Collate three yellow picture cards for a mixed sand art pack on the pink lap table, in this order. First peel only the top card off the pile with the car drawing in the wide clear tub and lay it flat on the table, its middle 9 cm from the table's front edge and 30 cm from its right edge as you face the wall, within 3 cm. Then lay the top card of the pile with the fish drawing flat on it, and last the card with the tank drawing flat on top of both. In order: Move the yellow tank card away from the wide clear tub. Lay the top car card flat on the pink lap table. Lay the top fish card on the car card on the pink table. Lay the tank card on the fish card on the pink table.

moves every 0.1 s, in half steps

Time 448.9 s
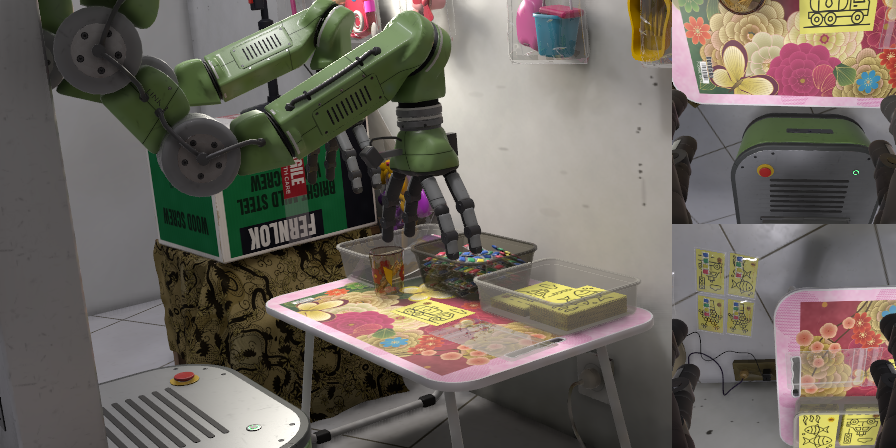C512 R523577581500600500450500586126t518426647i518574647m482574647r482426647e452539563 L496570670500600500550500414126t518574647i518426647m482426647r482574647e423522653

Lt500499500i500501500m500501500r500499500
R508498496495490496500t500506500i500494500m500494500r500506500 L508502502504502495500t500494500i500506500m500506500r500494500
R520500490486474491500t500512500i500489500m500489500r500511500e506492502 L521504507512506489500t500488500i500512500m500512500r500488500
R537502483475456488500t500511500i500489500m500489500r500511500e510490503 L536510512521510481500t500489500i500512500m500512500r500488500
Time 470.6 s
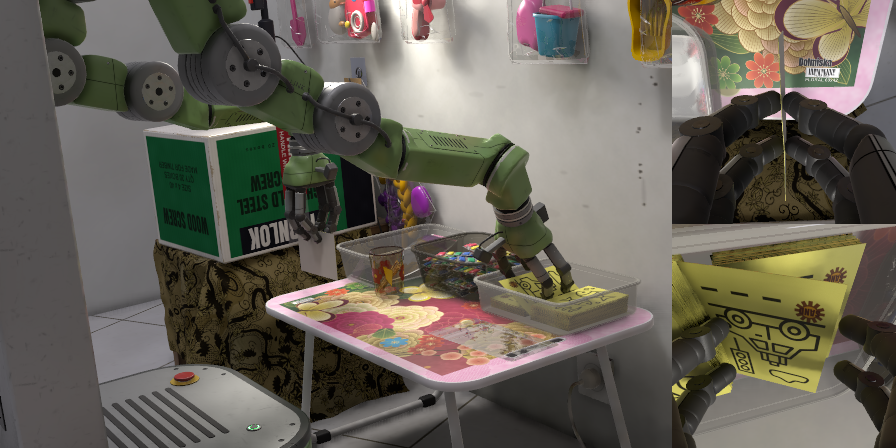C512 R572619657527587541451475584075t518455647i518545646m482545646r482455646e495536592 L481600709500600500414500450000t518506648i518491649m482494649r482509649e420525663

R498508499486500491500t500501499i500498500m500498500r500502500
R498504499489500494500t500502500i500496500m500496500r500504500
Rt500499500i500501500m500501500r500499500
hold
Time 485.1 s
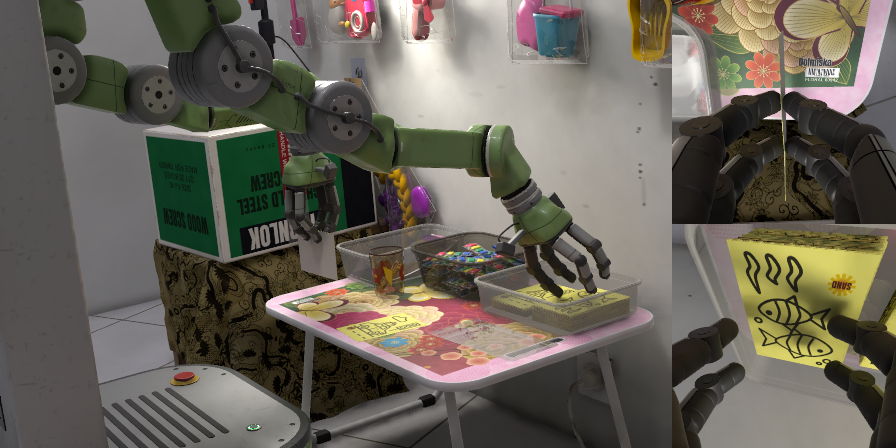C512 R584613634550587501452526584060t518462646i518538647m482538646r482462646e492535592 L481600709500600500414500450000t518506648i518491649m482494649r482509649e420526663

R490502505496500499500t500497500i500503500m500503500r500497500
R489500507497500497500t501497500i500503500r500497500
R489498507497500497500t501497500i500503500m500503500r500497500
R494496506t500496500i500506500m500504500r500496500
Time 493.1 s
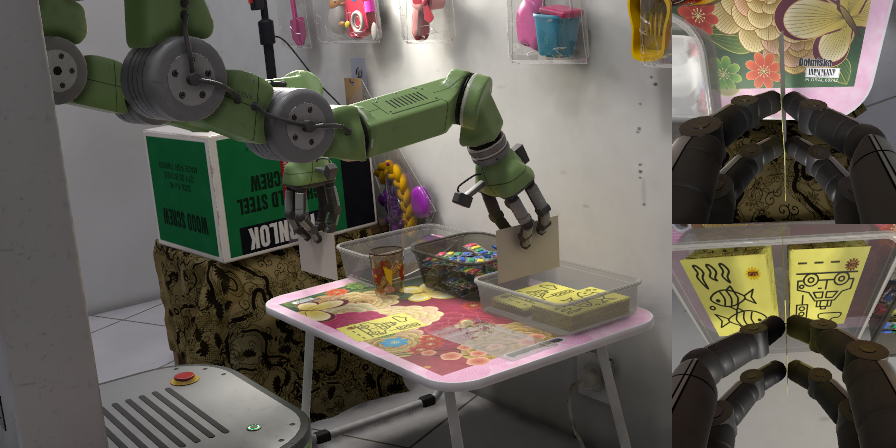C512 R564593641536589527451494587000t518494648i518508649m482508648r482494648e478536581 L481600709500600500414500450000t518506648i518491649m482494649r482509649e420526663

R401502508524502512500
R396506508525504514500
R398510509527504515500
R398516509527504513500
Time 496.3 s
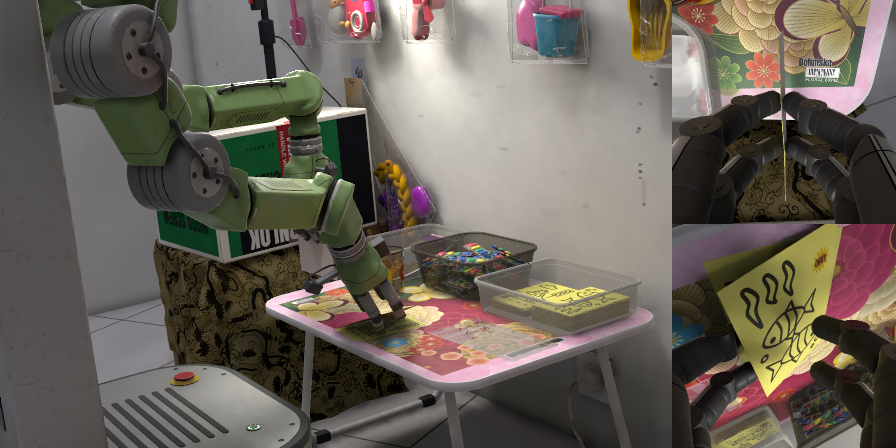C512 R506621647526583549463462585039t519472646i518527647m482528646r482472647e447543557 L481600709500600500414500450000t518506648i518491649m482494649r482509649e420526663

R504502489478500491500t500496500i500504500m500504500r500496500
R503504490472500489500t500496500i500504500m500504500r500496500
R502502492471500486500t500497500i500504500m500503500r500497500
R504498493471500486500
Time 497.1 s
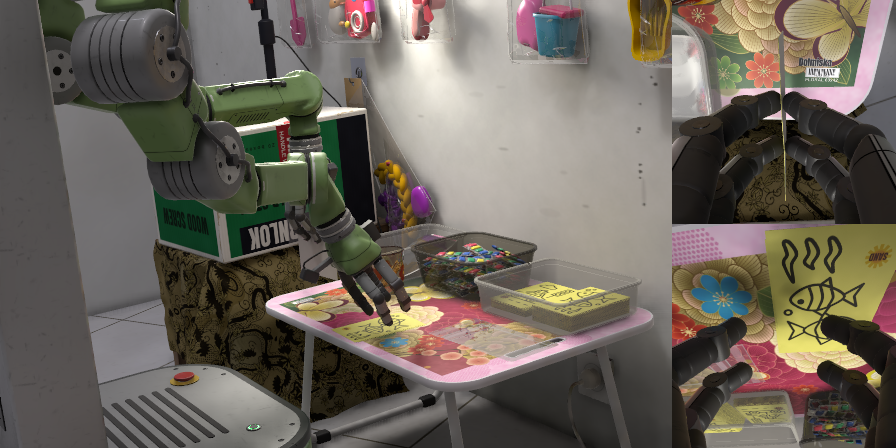C512 R508618643541590518460500592050t519467646i518533647m482533646r482467647e452541564 L481600709500600500414500450000t518506648i518491649m482494649r482509649e420526663

hold
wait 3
R500500500
R500502500
hold
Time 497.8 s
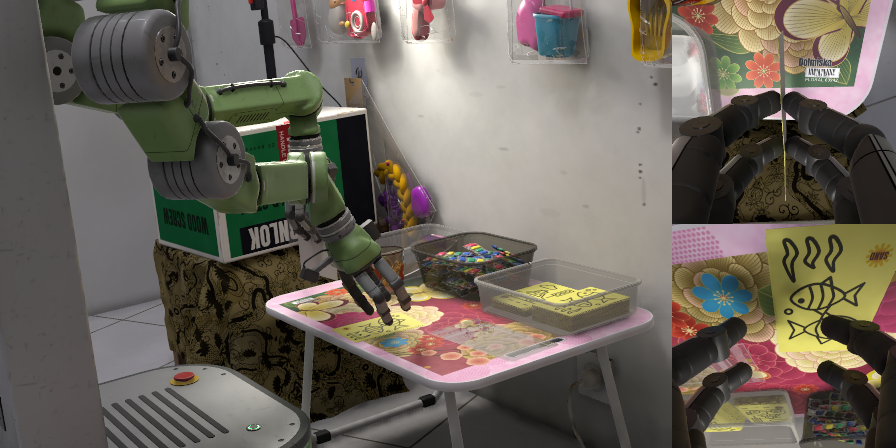C512 R508618643540590518460500592050t519467646i518533647m482533646r482467647e452541564 L481600709500600500414500450000t518506648i518491649m482494649r482509649e420526663

hold
hold
R511486504 L501496485496508499500
R526472511500498500500 L502494469492518499500
R544460512501496498500 L503492457488526498500
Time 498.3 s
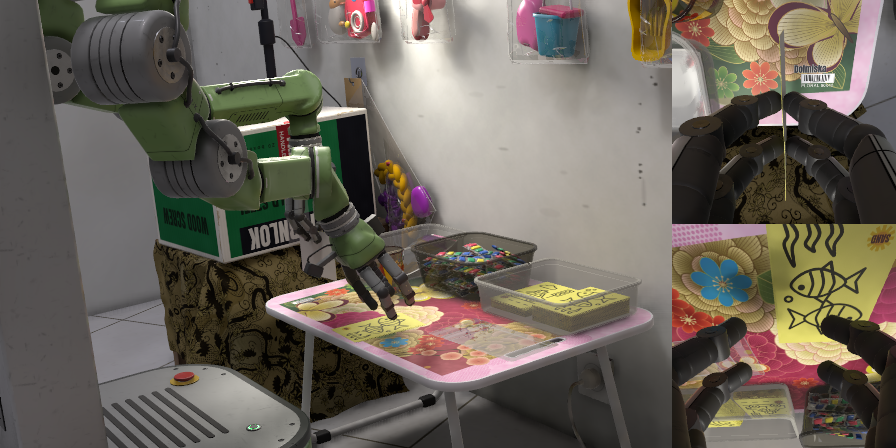C512 R511615644540590518459500591050t519467646i518533647m482533646r482467647e453541565 L481600706500600497411499455000t518506648i518491649m482494649r482509649e420526662

R556458510501494498500 L504492449484530497500
R563458506501494498500 L507492446483532494500
R565462500501494498500 L509492446482534492500
R567468494501496498500 L511494447483532488500
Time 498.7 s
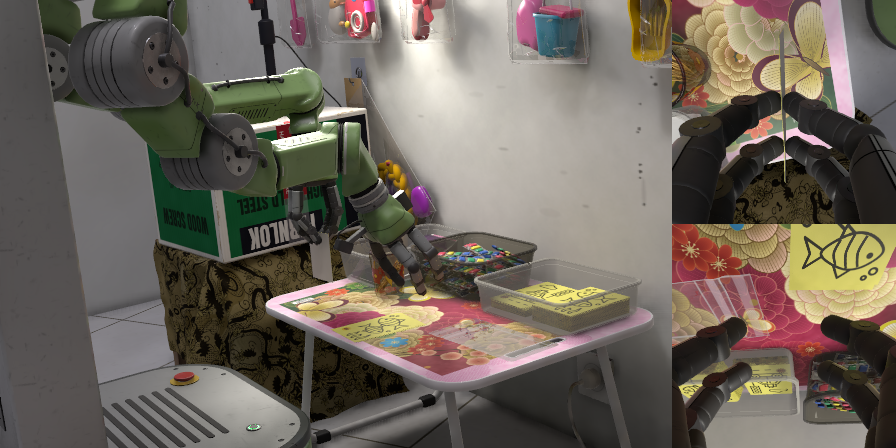C512 R522608645540589520456500590050t519467646i518533647m482533646r482467647e456540569 L482599696502599487403498474000t518506648i518491649m482494648r482509649e419525660

R568470491501496498500 L512494449483532486500
R572474485501496498500 L514496452484532484500
R571476483501496498500 L515496454485530482500
R571478483501496498500 L517500455485530482500
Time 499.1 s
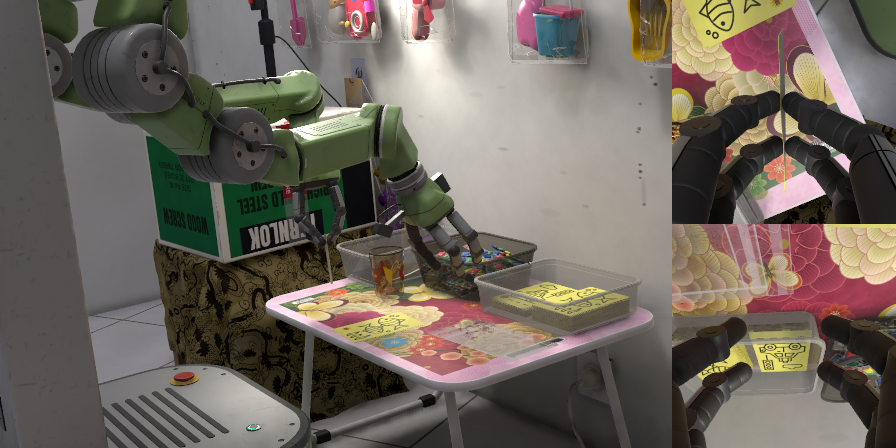C512 R537602643540589522453500588050t519467646i518533647m482533646r482467647e461538573 L485598685507596474400507498000t518506648i518491649m482494648r482509649e417526659

R569482480 L516502457485530482500
R572484479501498498500 L517502459485530481500
R568486478501496498500 L519502462488530479500
R555486480 L518504464488528477500
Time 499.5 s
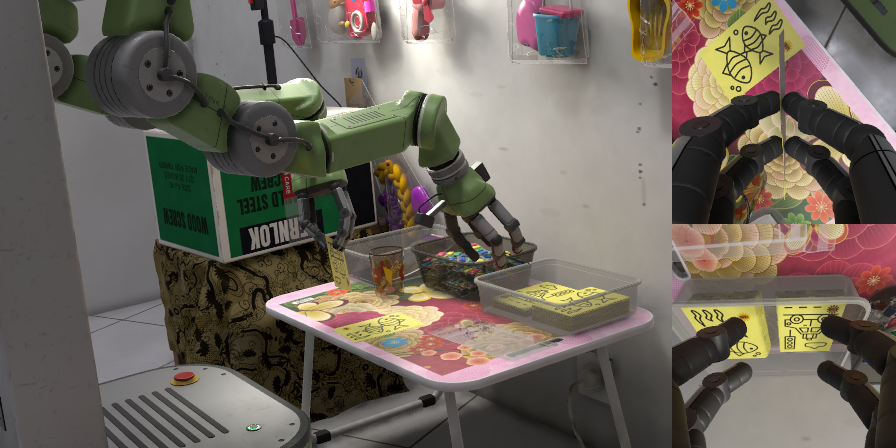C512 R554598639540588524450500587050t519467646i518533647m482533646r482467647e468537576 L490598674514591461405523521000t518506648i518491649m482494648r482509649e417528658

R539490483 L517506466488528477500
R520494492 L516506470490528478500
L518506470491528476500
R500498500 L517508472492528474500
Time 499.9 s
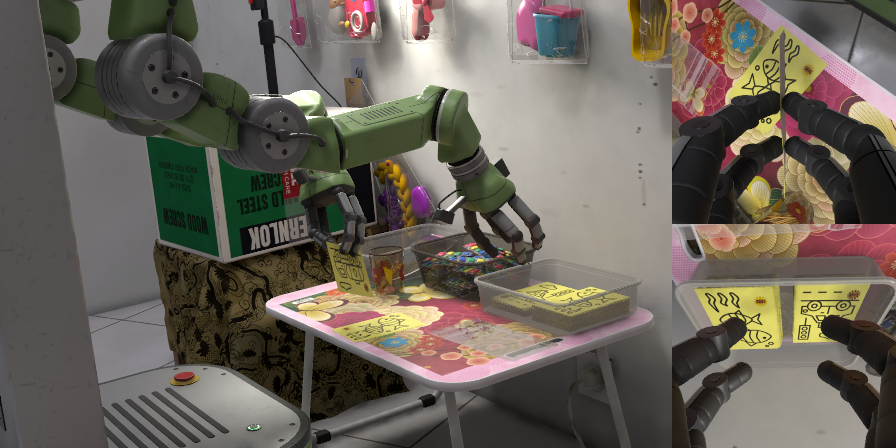C512 R560597636540588524450500586050t519467646i518533647m482533646r482467647e471537577 L493599668518586452415538535000t518506648i518491649m482494648r482509649e418530658

L517510474494528473500
L514510477496526473500
L515510480496526473500
L515512480496526473500
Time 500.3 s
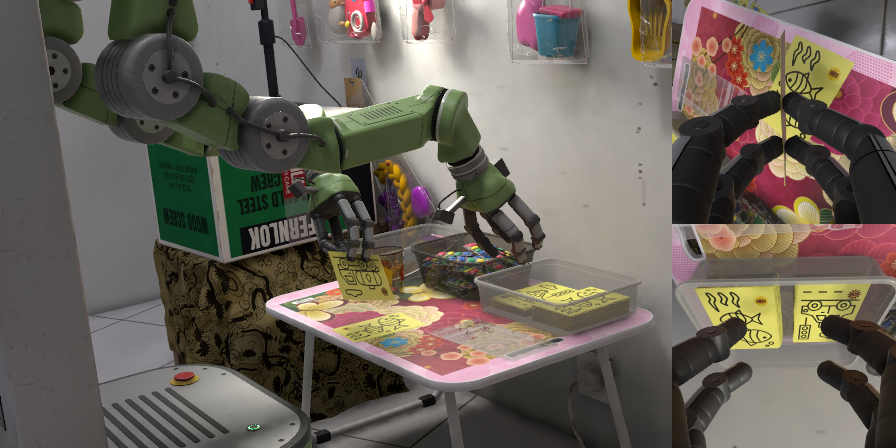C512 R560597636541588524450500586050t519467646i518533647m482533646r482467647e471537577 L498602662524579443435556551000t518506648i518491649m482494648r482509649e419534659

L514512482498526474500
L512512483498526474500
L512514483500526473500
L512520483502524475500
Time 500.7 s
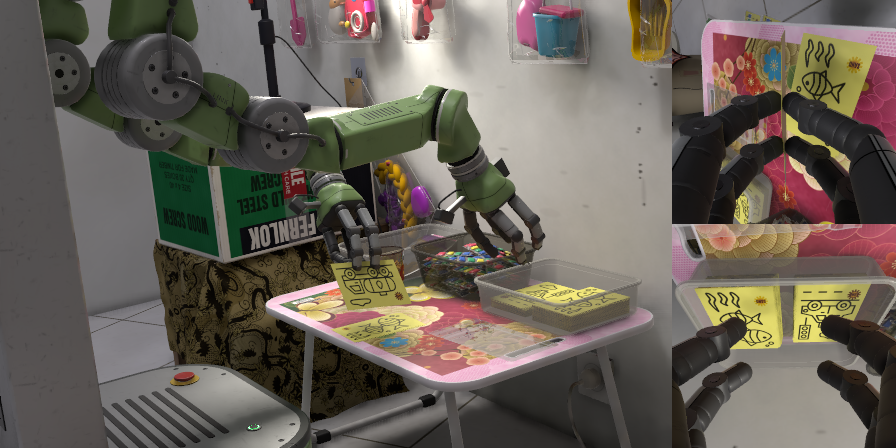C512 R560597636541588524450500586050t519467646i518533647m482533646r482467647e471537577 L501605658527573437458568560000t518506648i518491649m482494648r482509649e420537660

L514524482503520478500
L514532483501512485500
L513538487
L506532494
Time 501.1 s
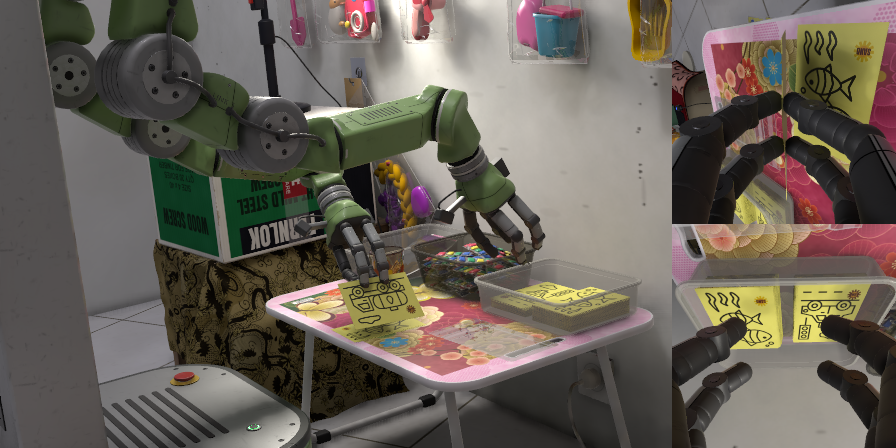C512 R560597636541588524450500586050t519467646i518533647m482533646r482467647e471537577 L504610655528570435472571564000t518506648i518491649m482494648r482509649e423540660

L501520496r500488495
L501508498t500495497i500509496m500507496r500492496
L500502500t500503498i500501497m500498497r500500497
Lt500508498i500495498m500492498r500505498
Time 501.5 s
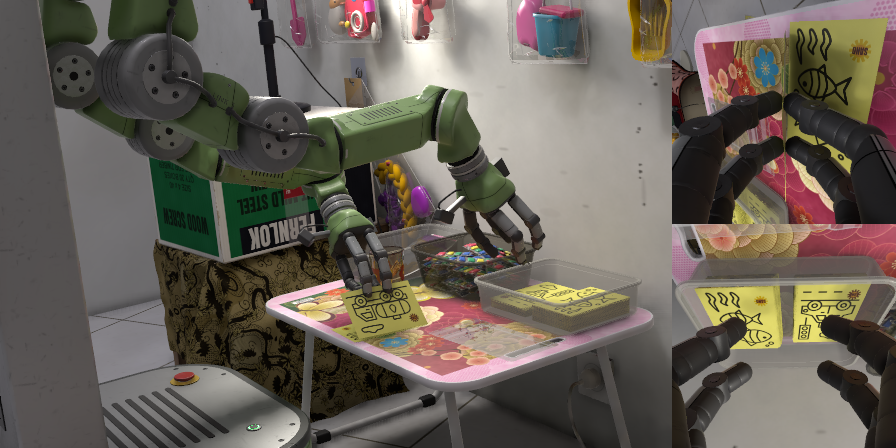C512 R560597636541588524450500586050t519467646i518533647m482533646r482467647e471537577 L504614654528570435472571564000t518507648i518492648m482493648r482509648e424540661

Lt501508499i500493498m500492499r500506499
Lm500493500r500506500
Li500497500r500503500
Lm500499500
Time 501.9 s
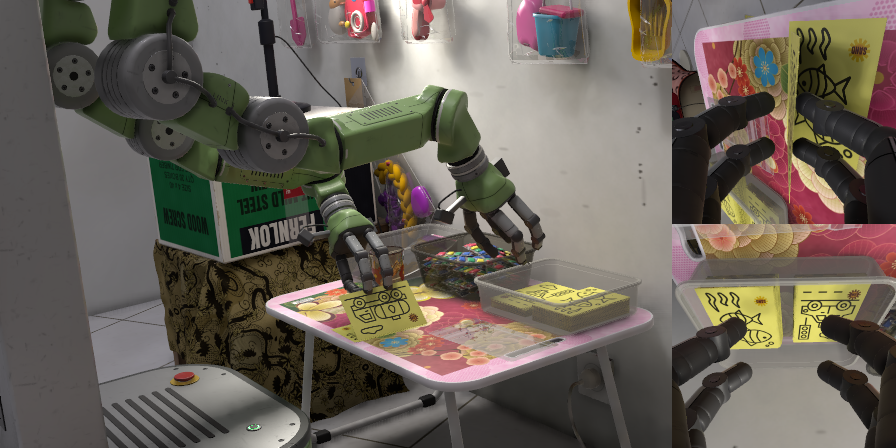C512 R560597636541588524450500586050t519467646i518533647m482533646r482467647e471537577 L504614654528570435472571564013t519515647i518486646m482486646r482514647e424540661

L499500497502500501500t500502500i500498500m500498500r500502500
L499502496506500502500
L502504492511500504500t500502500i500497500m500497500r500503500
L502506494518500508500t500503500i500496500m500496500r500504500
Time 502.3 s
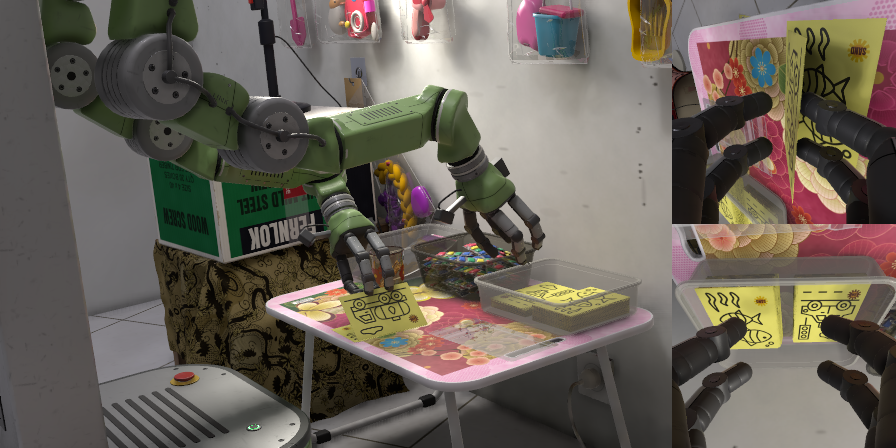C512 R560597636541588524450500586050t519467646i518533647m482533646r482467647e471537577 L505615654527573438470568567017t519517647i518484646m482484646r482516647e424540660

L499508497524500512500i500497500m500497500r500503500
L499510502529500514500t500506500i500494500m500494500r500506500
L497516501533500515500t500502500i500498500m500498500r500502500
L497516503536500514500t500506500i500494500m500494500r500506500
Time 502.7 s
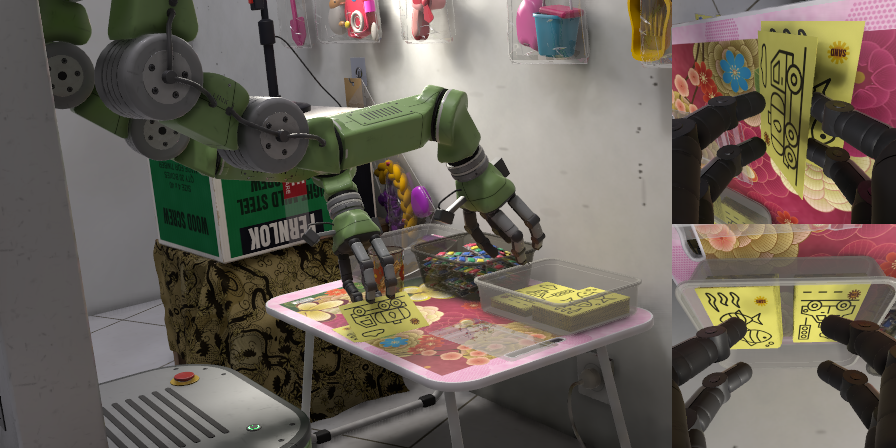C512 R560597636541588524450500586050t519467646i518533647m482533646r482467647e471537577 L504617654521585452465553578025t519521647i518479646m482479646r482521647e424540657

L496518507534500513500t500502500i500497500m500497500r500503500
L495516509532500512500t500506500i500494500m500494500r500506500
L497514510526500511500
L496508513517500507500
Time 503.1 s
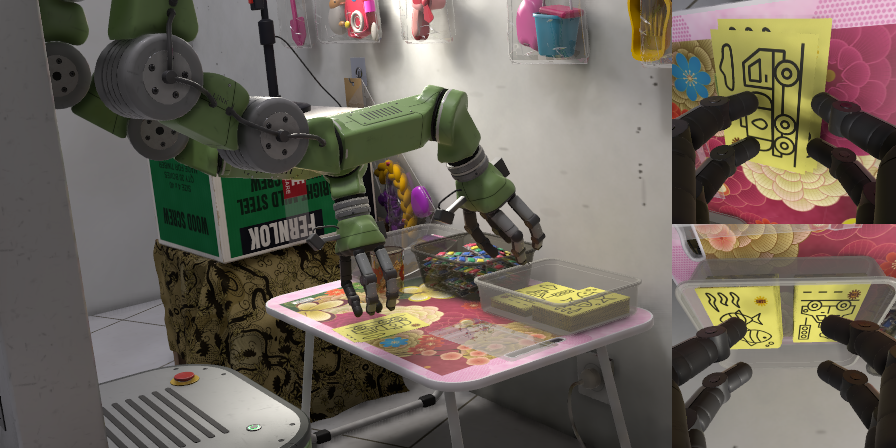C512 R560597636541588524450500586050t519467646i518533647m482533646r482467647e471537577 L504622656511596475461527588037t519527647i518474646m482474646r482526647e425539654

L490500518505500504500
L489484522496500499500
L489474520493500496500
L494480513
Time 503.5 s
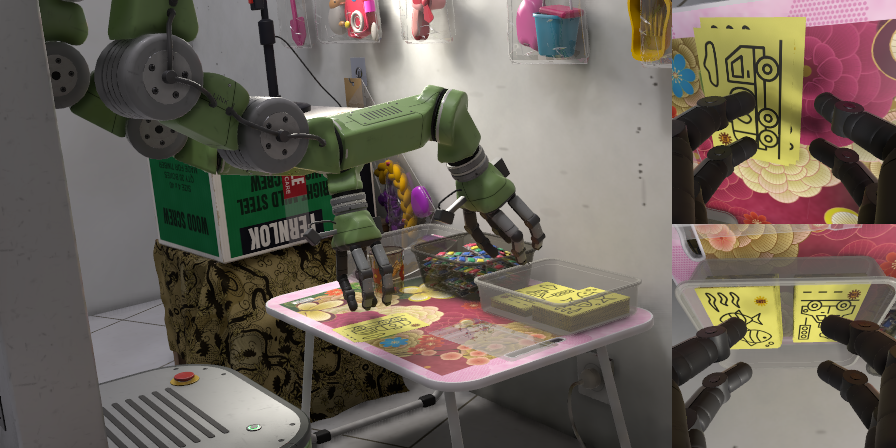C512 R560597636541588524450500586050t519467646i518533647m482533646r482467647e471537577 L502619661511596475461527588039t519528647i518472646m482472646r482528647e423539655

L496492505
hold
hold
hold
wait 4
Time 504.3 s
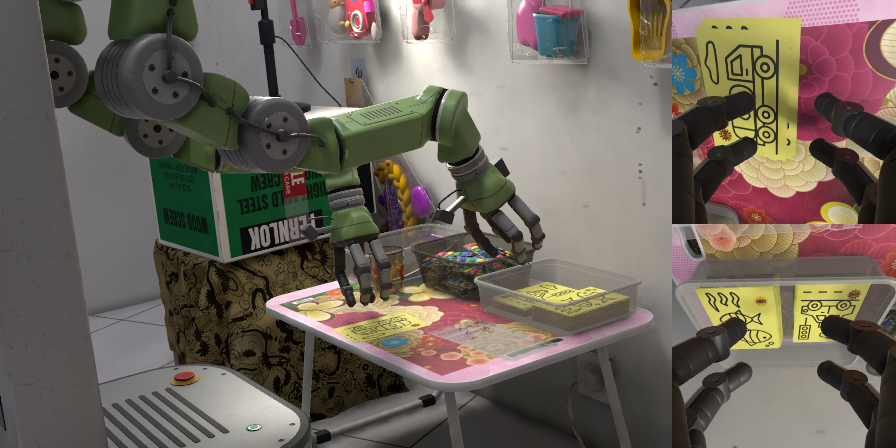C512 R560597636541588524450500586050t519467646i518533647m482533646r482467647e471537577 L501619661511596475461528588039t519528647i518472646m482472646r482528647e423538655

L491480516498496499500
L481462534498492499500
R498496499 L471454556496488499500
L466454571496486499500
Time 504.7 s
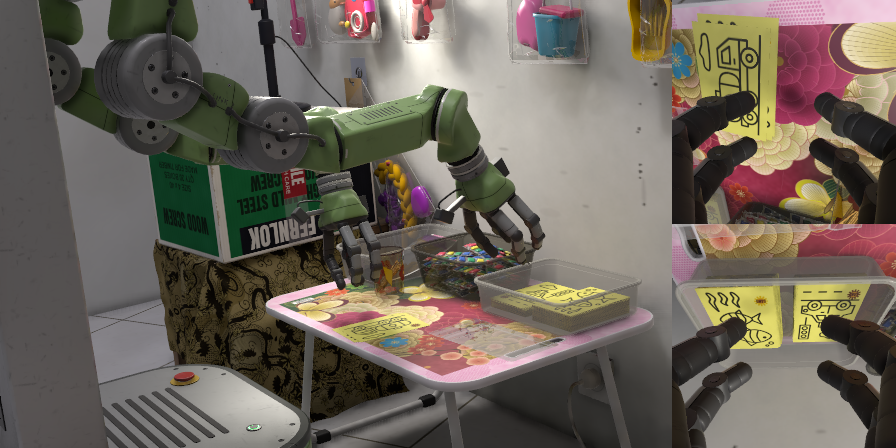C512 R560597636541588524450500586050t519467646i518533647m482533646r482467647e471537577 L497611670514595473456530584039t519528647i518472646m482472646r482528647e420537656

L470464568498488499500
L476478549498494499500
L488490525
L495496509
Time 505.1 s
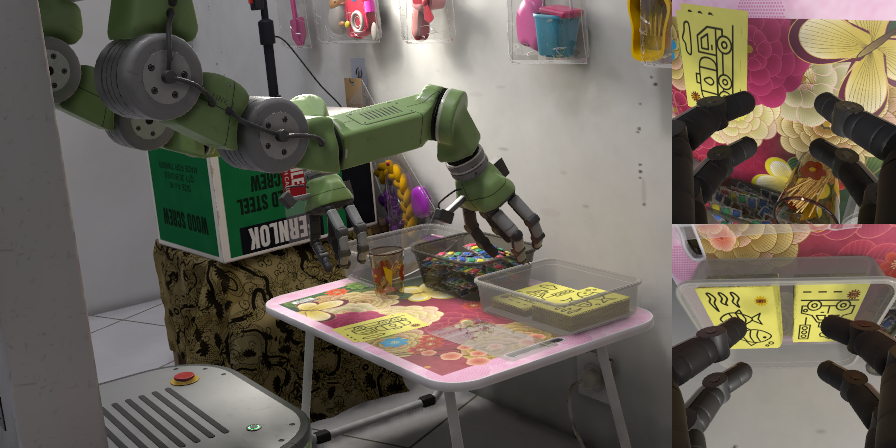C512 R560597636541588524450500586050t519467646i518533647m482533646r482467647e471537577 L493607679516595473453532582039t519528647i518472646m482472646r482528647e417535657

hold
hold
hold
L500500500500498500500
hold
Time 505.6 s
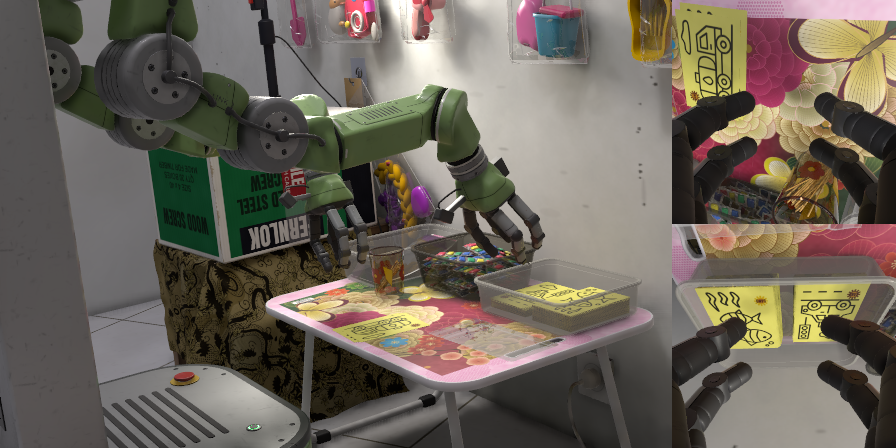C512 R560597636541588524450500586050t519467646i518533647m482533646r482467647e471537577 L493607679516595473452531582039t519528647i518472646m482472646r482528647e417535658

hold
hold
hold
hold
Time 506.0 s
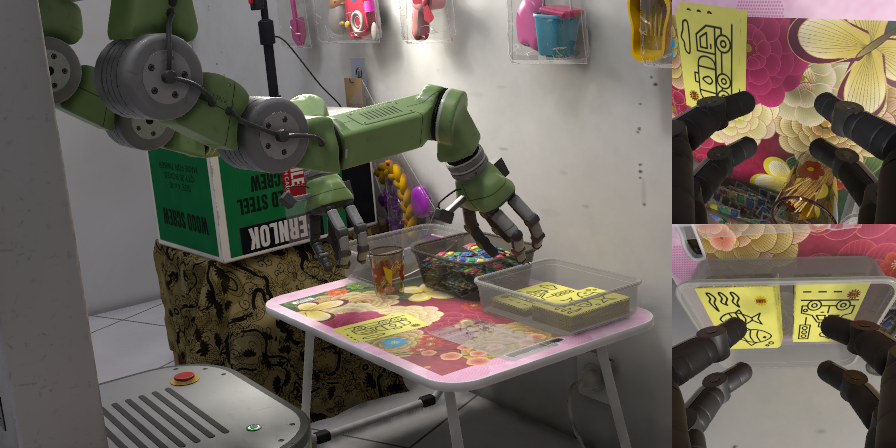C512 R560597636541588524450500586050t519467646i518533647m482533646r482467647e471537577 L493607679516595473452531582039t519528647i518472646m482472646r482528647e417535658

hold
hold
hold
hold
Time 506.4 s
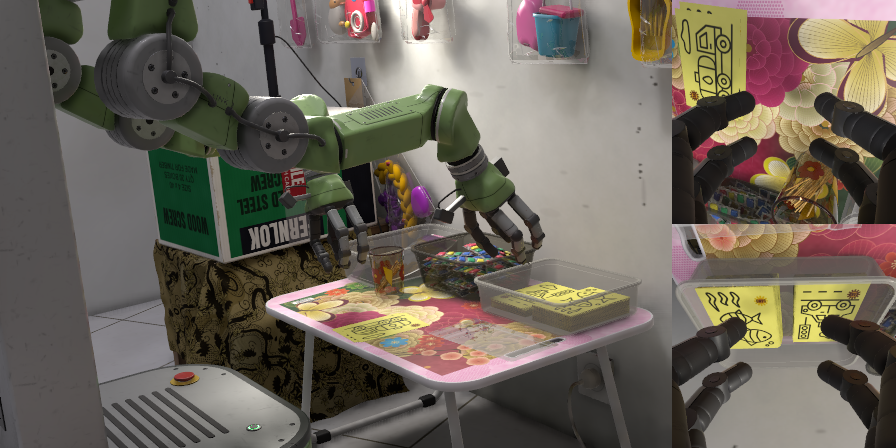C512 R560597636541588524450500586050t519467646i518533647m482533646r482467647e471537577 L493607679516595473452531582039t519528647i518472646m482472646r482528647e417535658

done
